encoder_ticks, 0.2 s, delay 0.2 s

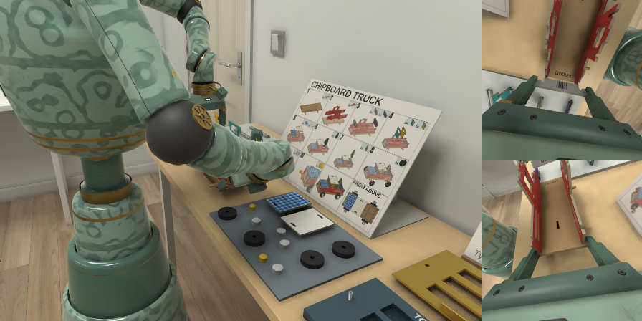R joints 22 34 -56 81 113 -63 107, 328 -86 38, -13 78 -62, 99 16 0, 91. L joints 76 31 -120 119 77 -79 -138, 293 123 113, 4 0 -100, -99 -17 -4, 91. Torso joints 463. Base. Camera 79 -873 450, 28 88 -39, 95 -31 0
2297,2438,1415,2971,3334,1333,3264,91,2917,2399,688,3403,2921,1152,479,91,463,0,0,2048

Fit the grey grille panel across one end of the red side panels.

2296,2438,1417,2969,3341,1331,3258,81,2904,2393,679,3411,2874,1134,520,81,463,0,0,2048
